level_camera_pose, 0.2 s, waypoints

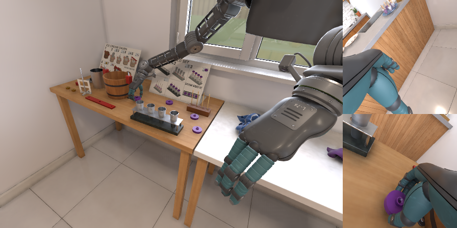R -211 529 1018, 0 100 0, -67 0 -74, 48, tips 15 13 124, 23 76 126, 6 76 125, -10 41 59. L 147 225 184, 0 100 0, 89 0 46, 96, tips 15 12 123, 21 -106 124, 4 -106 125, -13 -107 122. Base. Camera 562, 3 54 84, 100 -6 0
R447632504500600500433500426048t500500500i500500500m500500500r500500500 L537556296500600500589500546096t500500500i500500500m500500500r500500500 B500500500

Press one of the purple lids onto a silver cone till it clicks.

R449623500500600500427500432033t500504500i500498500m500498500r500500501
